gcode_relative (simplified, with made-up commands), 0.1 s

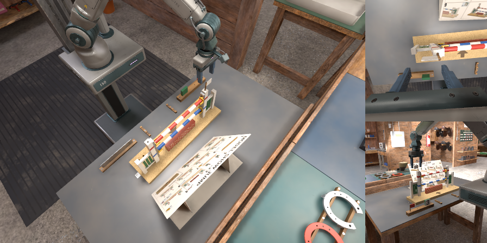R 590 238 1057, 6 0 -100, -1 -100 0, 67. Base. Camera 933 -243 1686, -36 34 -87, 73 69 -3

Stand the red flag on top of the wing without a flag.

G91 G1 X-13.7 Y12.1 Z-13.9 A0.0 B-1.5 C0.0 S66.5
